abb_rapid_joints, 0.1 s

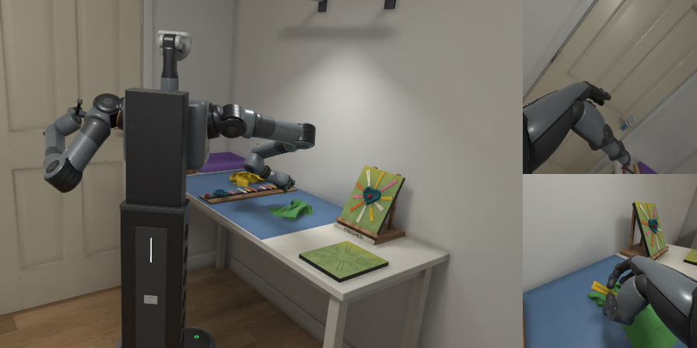R joints 29 80 -55 111 -158 97 -10, 467 -464 89, 55 -33 -77, -38 -92 13, 0, tips 17 36 108, 25 59 109, 6 45 64, -13 42 57. L joints -51 15 46 141 -95 22 -134, 365 422 381, 91 -40 -12, -41 -90 -11, 96, tips 17 13 122, 29 -106 123, 6 -107 125, -18 -107 121. Torso joints 681. Camera -1472 -352 683, 96 0 -27, 3 -100 8
T_ROB_R: MoveAbsJ [28.6,80.0,-55.0,111.4,-157.9,97.0,-9.7], vmax, fine, tool0;
T_ROB_R: g_MoveTo 0.0;
T_ROB_R: Set_thumb [17.4,35.8,107.7];
T_ROB_R: Set_index [25.0,59.0,108.5];
T_ROB_R: Set_middle [5.6,45.4,63.8];
T_ROB_R: Set_ring [-13.5,42.1,56.9];
T_ROB_L: MoveAbsJ [-50.5,15.2,46.5,140.9,-94.7,22.2,-133.6], vmax, fine, tool0;
T_ROB_L: g_MoveTo 96.0;
T_ROB_L: Set_thumb [16.8,12.6,122.0];
T_ROB_L: Set_index [29.1,-105.9,123.5];
T_ROB_L: Set_middle [5.6,-106.9,124.6];
T_ROB_L: Set_ring [-18.0,-107.0,121.0];
Set_torso [681.1];

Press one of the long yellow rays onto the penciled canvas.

T_ROB_R: MoveAbsJ [23.8,86.5,-52.5,111.8,-151.6,96.9,-1.5], vmax, fine, tool0;
T_ROB_R: Set_thumb [18.4,41.7,105.0];
T_ROB_R: Set_index [25.1,53.2,105.6];
T_ROB_R: Set_middle [5.6,45.4,63.7];
T_ROB_R: Set_ring [-13.3,41.3,57.5];
